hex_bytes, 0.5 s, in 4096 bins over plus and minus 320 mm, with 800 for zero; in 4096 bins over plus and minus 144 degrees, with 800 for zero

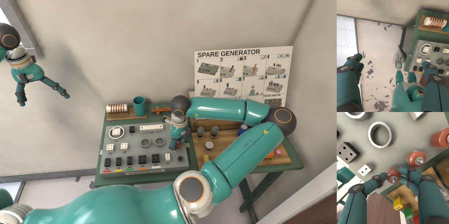R 35 728 462, -1 100 0, 52 0 86, 21, tips 0 -20 144, 12 19 145, -12 19 145. L -451 511 521, 0 100 0, 98 0 18, 126, tips 0 75 145, 12 -74 147, -12 -74 147. Base. Camera 1621, -1 75 66, 100 1 0

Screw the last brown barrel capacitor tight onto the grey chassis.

80F807801800803B6CF2D8007EB81180080F80C80080E804800800800800800800000800800800800800800800800800800800800
